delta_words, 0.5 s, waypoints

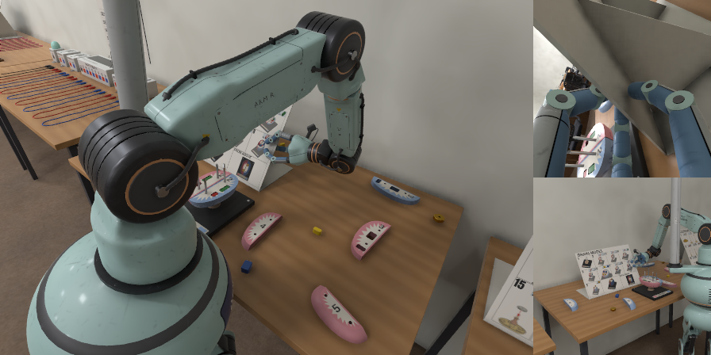R 29 464 820, -81 22 54, 18 98 -12, 16, tips 0 -16 146, 13 8 147, -14 8 147. Base. Camera 598, 2 58 81, 100 -4 0

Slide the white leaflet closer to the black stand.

R close 16t500506500i493496500m508495500 B500500500
